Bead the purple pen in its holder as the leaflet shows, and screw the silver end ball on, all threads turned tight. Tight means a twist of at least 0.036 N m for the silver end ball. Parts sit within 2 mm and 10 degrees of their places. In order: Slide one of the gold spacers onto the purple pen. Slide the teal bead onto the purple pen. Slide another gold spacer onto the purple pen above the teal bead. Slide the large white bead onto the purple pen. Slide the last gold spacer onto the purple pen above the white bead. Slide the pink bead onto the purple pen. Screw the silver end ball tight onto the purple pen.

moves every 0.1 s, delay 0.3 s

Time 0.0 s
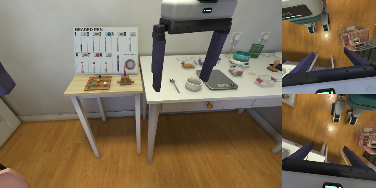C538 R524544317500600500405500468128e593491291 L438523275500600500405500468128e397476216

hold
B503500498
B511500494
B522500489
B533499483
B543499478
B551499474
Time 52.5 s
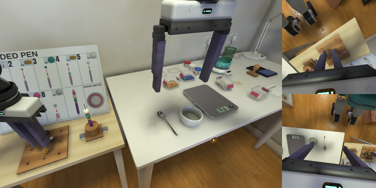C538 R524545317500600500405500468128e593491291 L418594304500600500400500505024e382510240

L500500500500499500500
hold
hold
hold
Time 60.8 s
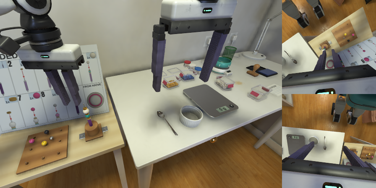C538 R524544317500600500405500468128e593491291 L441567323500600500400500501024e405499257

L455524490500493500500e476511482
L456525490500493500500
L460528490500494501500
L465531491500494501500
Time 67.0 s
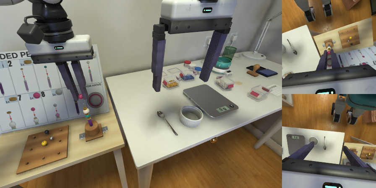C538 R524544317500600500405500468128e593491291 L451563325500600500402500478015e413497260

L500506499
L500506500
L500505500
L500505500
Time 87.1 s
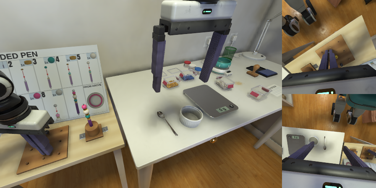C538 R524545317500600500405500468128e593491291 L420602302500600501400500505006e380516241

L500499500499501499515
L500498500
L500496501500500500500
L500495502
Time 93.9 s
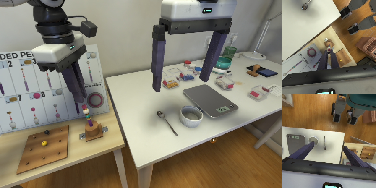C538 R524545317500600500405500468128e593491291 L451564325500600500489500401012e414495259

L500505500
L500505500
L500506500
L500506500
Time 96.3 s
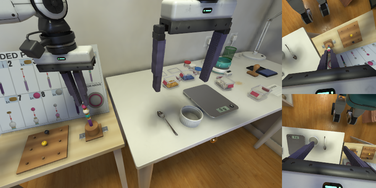C538 R524544317500600500405500468128e593491291 L451569325500600500400500499012e409504262

L500501500500549500500e498506501
L500500500500549500500
L500500500500549500500
L500500500500549500500e499505501
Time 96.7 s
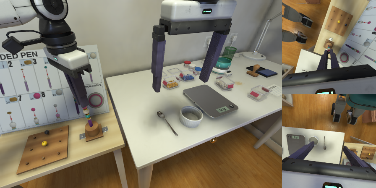C538 R524545317500600500405500468128e593491291 L451569325500600500427500568012e408508264

L500500500500549500500
L500500500500549500500
L500500500500549500500e499503501
L500500500500549500500
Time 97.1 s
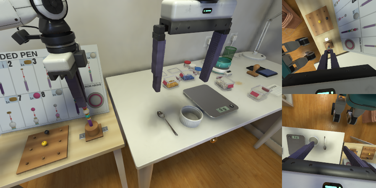C538 R524545317500600500405500468128e593491291 L451569325500600500494500600012e407510264

L500500500500550500500
L500500500500550500500
L500500500500549500500e499503500
L499500500500549500500
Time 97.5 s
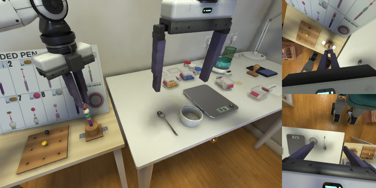C538 R524545317500600500405500468128e593491291 L451569325500600500564500577012e407512265

L499500500500549500500
L500500500500545500500e499503500
L500500500500528500500
hold
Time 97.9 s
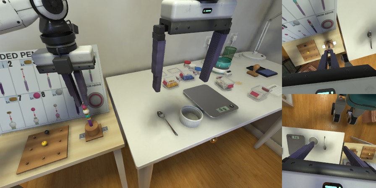C538 R524545317500600500405500468128e593491291 L451569325500600500599500511012e406515266

L500500500500501500500
hold
L500500500500500500510
L500500500500500500509
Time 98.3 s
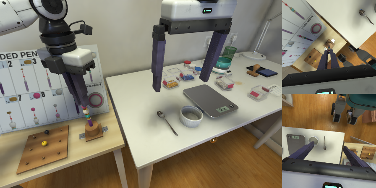C538 R524545317500600500405500468128e593491291 L451569325500600500595500468012e406516266

hold
hold
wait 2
L500500500500497500500
L500500500500478500500
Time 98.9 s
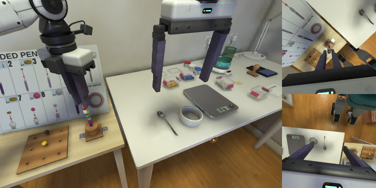C538 R524545317500600500405500468128e593491291 L451569325500600500595500467021e406516266

L500500500500458500500
L500500500500449500500e500494498
L500500500500448500500
L500500500500448500500
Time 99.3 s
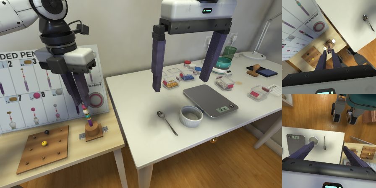C538 R524545317500600500405500468128e593491291 L451569325500600500600500491021e406516266

L500500500500447500500e501493498
L500500500500447500500
L500500500500448500500
L500500501500448500500e502493498
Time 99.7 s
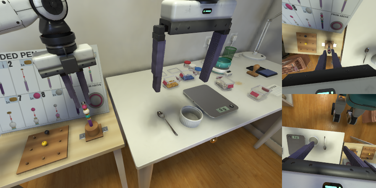C538 R524545317500600500405500468128e593491291 L451569325500600500576500565021e406514265

L500500500500448500500
L501500500500448500500
L500500500500448500500e502493498
L500500500500448500500
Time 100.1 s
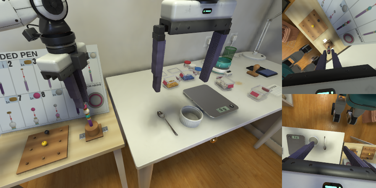C538 R524545317500600500405500468128e593491291 L451569325500600500505500600021e407511264

L500500500500448500500e502492497
L500500500500448499500
L500500500500448500500e503492497
L500500500500448500500
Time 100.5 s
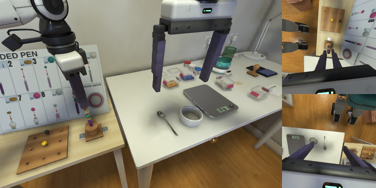C538 R524545317500600500405500468128e593491291 L451569325500600500431500573021e408508264

L501499500500448500500
L500500500500447499500e503491497
L500500500500447499500
L500500499500448500500
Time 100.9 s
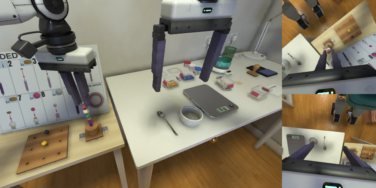C538 R524544317500600500405500468128e593491291 L451569325500600500400500501021e409505263

L500500500500448500500e505490497
L500500500500448500500
L500500500500448500500
L500500500500448499500e506491497
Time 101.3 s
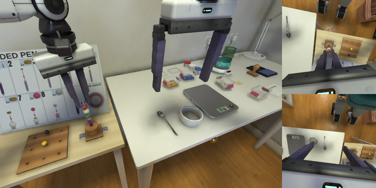C538 R524545317500600500405500468128e593491291 L451569325500600500431500428021e410501261

L500500500500448499500
L500499500500448500500e508489496
L499500500500452500500
L500500500500470500500
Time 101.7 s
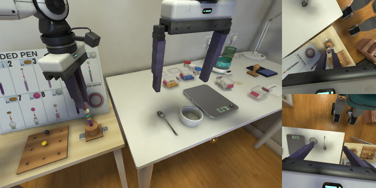C538 R524545317500600500405500468128e593491291 L451569325500600500504500400021e413497260

L500500500500490500500
hold
hold
L500500500500500500495
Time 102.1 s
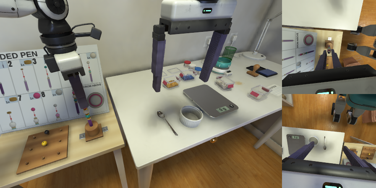C538 R524545317500600500405500468128e593491291 L451569325500600500558500418021e416494259

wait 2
L500500500500500500495
hold
L500500500500500500496
hold
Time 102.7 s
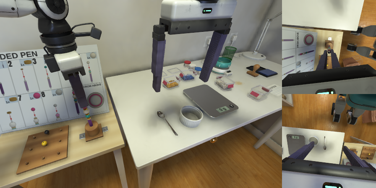C538 R524545317500600500405500468128e593491291 L451569325500600500558500418016e416493259

hold
L500500500500504500500
L500500500500523500500
L500500500500542500500e494507502
L500500500500550500500
L500500500500552500500e494509503
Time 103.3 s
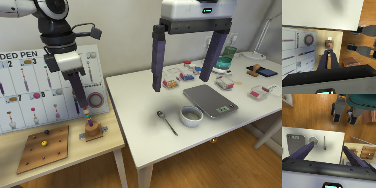C538 R524545317500600500405500468128e593491291 L451569325500600500556500417012e416494259

L500500500500552500500
L500500500500552500500
L500500500500552500500e496508503
L500500500500551501500
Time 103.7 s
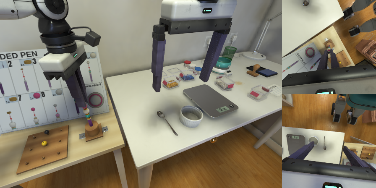C538 R524545317500600500405500468128e593491291 L451569325500600500487500401012e413497260

L500500500500551501500
L499500499499552500500e497508503
L499500500500552500500
L500501500500552500500
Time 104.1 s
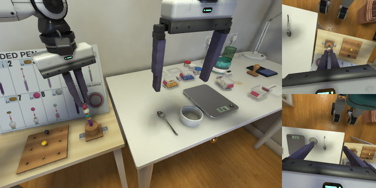C538 R524544317500600500405500468128e593491291 L451569325500600501420501440012e410501261

L500501500500552501500e498506502
L500501500500552501500
L500500500500552500500
L500500500500552500500e498506502
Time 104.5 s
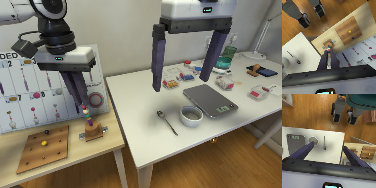C538 R524544317500600500405500468128e593491291 L451569325501600500401501516012e408506263

L500500500500552500500
L500500500500552500500
L500500500500552500500e499505501
L500500500500551500500
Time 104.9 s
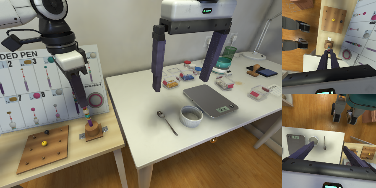C538 R524545317500600500405500468128e593491291 L451569325500600500443500582012e408509264

L500500500500551500500
L500500500500552500500e499505501
L500500500500552500500
L500500500500552500500
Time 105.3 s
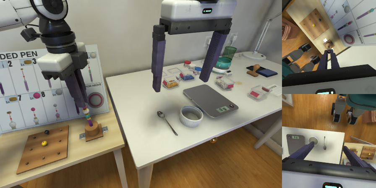C538 R524545317500600500405500468128e593491291 L451569325500600500520500598012e407511265

L500500500500552500500e499504501
L500500500500552500500
L500500500500552500500
L500500500500548500500e499503500
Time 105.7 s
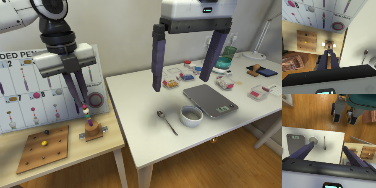C538 R524544317500600500405500468128e593491291 L451569325500600500584500554012e407514266

L500500500500530500500
hold
hold
hold
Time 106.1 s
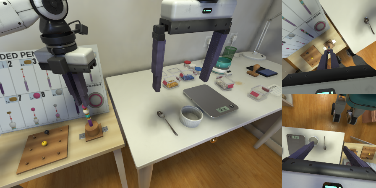C538 R524545317500600500405500468128e593491291 L451569325500600500598500479012e406516266

L500500500500500500510
L500500500500500500509
hold
hold
L500500500500488500500
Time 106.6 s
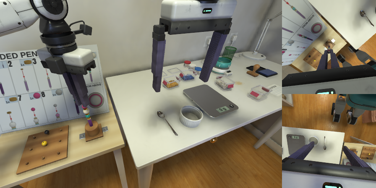C538 R524545317500600500405500468128e593491291 L451569325500600500596500471012e407516266

L500500500500467500500
L499500500500453500500e500494498
L499500500500449500500
L500500500500448500500
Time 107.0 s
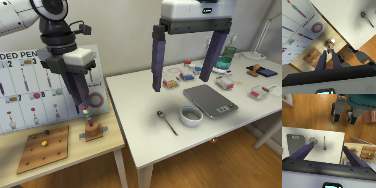C538 R524545317500600500405500468128e593491291 L451569325500600500598500478021e407516266

L500500500500448500500e501494499
L500500500500448500500
L500500500500448500500
L500501500500448500500e502492498
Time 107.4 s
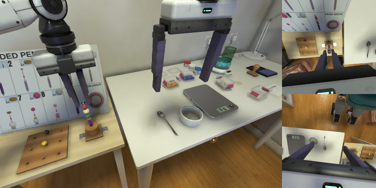C538 R524545317500600500405500468128e593491291 L451569325500600500586500551021e406514265

L500500500500448500500
L500499499500448500500
L500500500500448500500e502494499
L500500500500448500500
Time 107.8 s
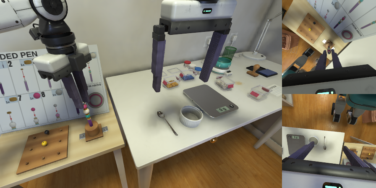C538 R524545317500600500405500468128e593491291 L451569325500600500523500597021e407511264

L500500500500448500500e503493499
L500500500500448500500
L500500500500448499500e503492498
L500500500500448499500
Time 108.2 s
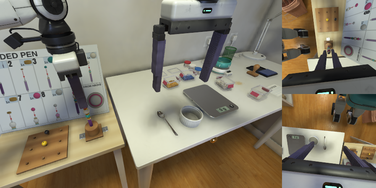C538 R524545317500600500405500468128e593491291 L451569325500600500445499584021e407509264

L500500500500448500500
L500500500499449500500e504491498
L500500500500449500500
L501499500500448500500
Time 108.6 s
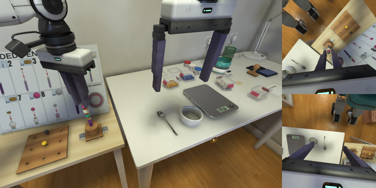C538 R524544317500600500405500468128e593491291 L451569325500600501402500519021e408505263

L500500500500448499500e504492497
L500500500500448500500
L500500499500448500500e505490496
L500500500500448500500
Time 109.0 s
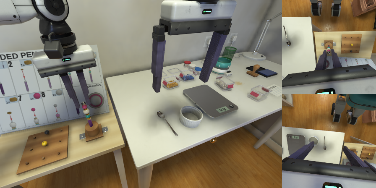C538 R524545317500600500405500468128e593491291 L451569325500600500418500443021e410502262

L500500500500448500500
L500500501500448500500e507489496
L500500500500448500500
L500499500501460500500
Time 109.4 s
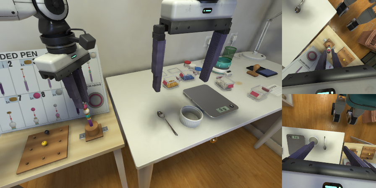C538 R524545317500600500405500468128e593491291 L451569325500600500485500401021e412498261

L500500500501482500500
L500500500500496500500
hold
hold
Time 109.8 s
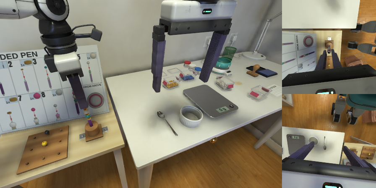C538 R524545317500600500405500468128e593491291 L451569325500600500555500416021e415494259

L500500500500500500495
hold
hold
hold
L500500500500501500495
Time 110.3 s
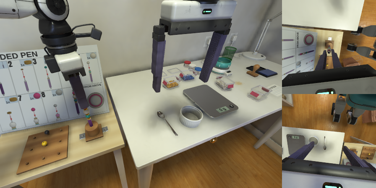C538 R524545317500600500405500468128e593491291 L451569325500600500558500419021e415494259

hold
L500500500500500500496
hold
L500500500500512500500
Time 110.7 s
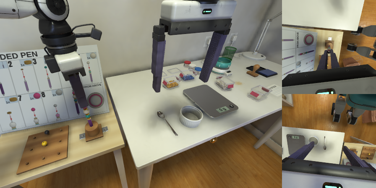C538 R524545317500600500405500468128e593491291 L451569325500600500558500418013e415494259

L500500500500533500500e496505501
L500500500500547500500
L500500500500551500500
L500500500500552500500e494509503
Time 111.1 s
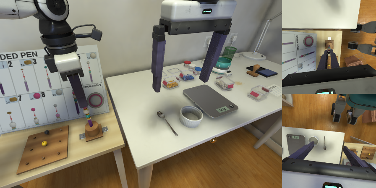C538 R524545317500600500405500468128e593491291 L451569325500600500545500411012e415495259

L500500500499552500500
L500500499499552500500e496508503
L500500500500552500500
L500500500500552500500
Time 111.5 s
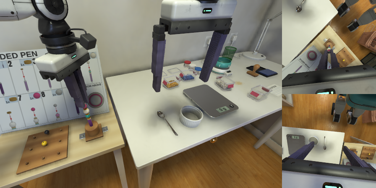C538 R524545317500600500405500468128e593491291 L451569325500600501468501405012e412498260

L500500500500552500500e497508503
L500500500500552500500
L500500500500552501500
L500500500500552501500e498507502
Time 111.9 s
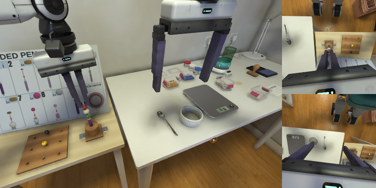C538 R524545317500600500405500468128e593491291 L451569325500600500409500458012e410503262

L500500500500552500500
L500500500500552500500e498506501
L500500500500552500500
L500500500500552500500e498506501
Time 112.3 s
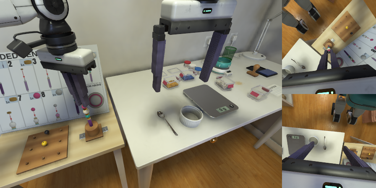C538 R524545317500600500405500468128e593491291 L451569325500600500407500536012e408506263

L500500500500552500500
L500500500500552500500
L500500500500552500500e498505501
L499500500500552500500
